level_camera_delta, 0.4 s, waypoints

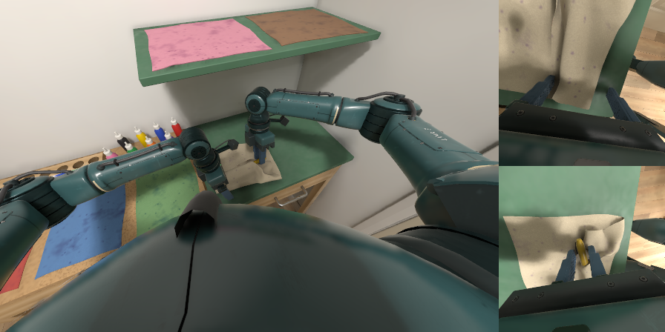R 37 472 376, 5 98 -19, 49 -20 -85, 25. L -84 491 281, 21 98 4, 38 -4 -92, 98. Base. Head -13 54. Camera 1309, 0 81 59, 100 0 0

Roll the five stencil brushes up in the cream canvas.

R501505499 L500502499499500500500 B500500500
